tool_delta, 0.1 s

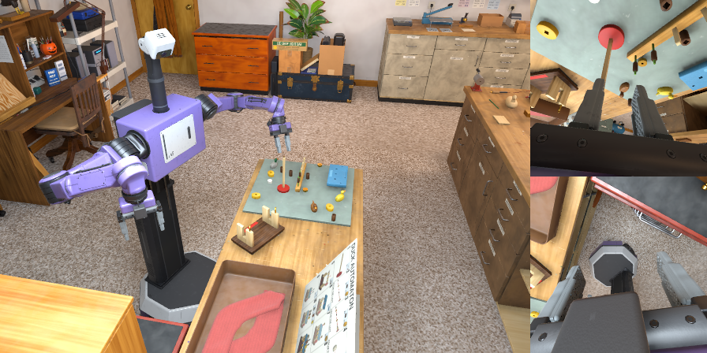R -373 797 899, 0 100 0, -91 0 -41, 94. L 81 932 1610, 17 87 -46, 94 0 35, 36. Base. Camera 1130, 0 56 83, 100 1 0

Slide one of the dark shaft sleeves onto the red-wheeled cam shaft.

R500500499500500500500 L555531529505493509500 B500500500
